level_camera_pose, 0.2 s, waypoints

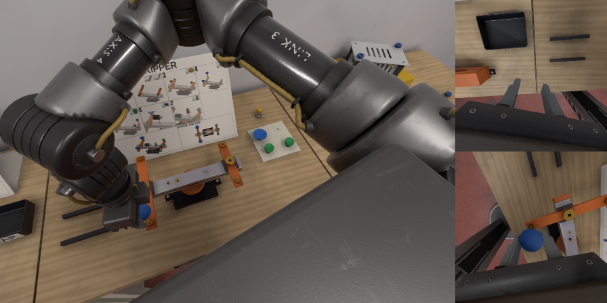R -196 483 159, 0 100 0, -23 -1 97, 42. L -535 462 92, 0 100 0, 100 0 4, 43. Base. Head -30 56. Camera 1519, 0 83 56, 100 0 0
R451621290500600500477499597042 L366615273500600500600500504043 B500500500 E500500

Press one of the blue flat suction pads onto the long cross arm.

R451621290500600501477499597040 L366616273 E501500
